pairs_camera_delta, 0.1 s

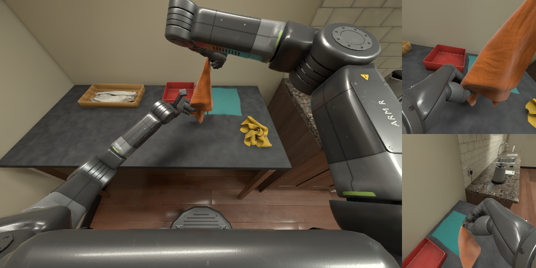R 39 -288 498, -10 -7 99, 98 -17 9, 0, tips 13 44 124, 21 48 125, 4 49 125, -13 47 122, -28 49 109. L -30 -127 691, 69 23 69, 31 77 -56, 0, tips 14 -44 124, 22 -51 126, 4 -46 125, -13 -47 122, -28 -49 109. Base. Head 0 53. Camera 592, 0 -60 -80

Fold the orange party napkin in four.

R: position x=+0 y=-1 z=+9 rotation rx=-0.1 ry=-1.5 rz=-4.5 grip=+1 thumb thumb_x=+7 thumb_y=+34 thumb_z=-18 index index_x=-3 index_y=-19 index_z=-10 middle middle_x=+1 middle_y=-10 middle_z=-6 ring ring_x=+0 ring_y=+1 ring_z=+0 little little_x=+1 little_y=+0 little_z=+1 | L: position x=-19 y=-2 z=-7 rotation rx=-0.1 ry=-2.7 rz=+1.4 thumb thumb_x=+5 thumb_y=-33 thumb_z=-19 index index_x=-3 index_y=+23 index_z=-11 middle middle_x=+1 middle_y=+9 middle_z=-5 ring ring_x=+0 ring_y=+0 ring_z=+0 little little_x=+0 little_y=+0 little_z=+0 | base forward=+0 left=+0 turn_left=+0.0
